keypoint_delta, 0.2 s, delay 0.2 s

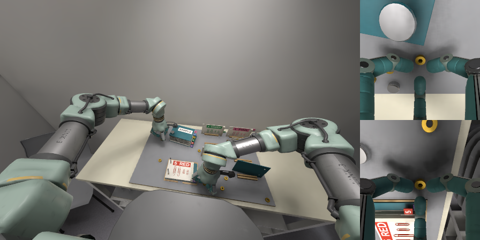R 120 601 227, 0 100 0, -62 0 -78, 21, tips 0 -19 133, 17 9 133, -16 10 132. L -116 589 497, 0 100 0, 37 0 -93, 22, tips 0 18 132, 16 -9 133, -16 -10 133. Base. Camera 629, 0 67 75, 100 0 0

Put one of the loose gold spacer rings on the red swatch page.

R500515500491500489508500511t500507500i493497500m506497500 L500500500498499505502499497t500500500i499500500m501500500 B500500500
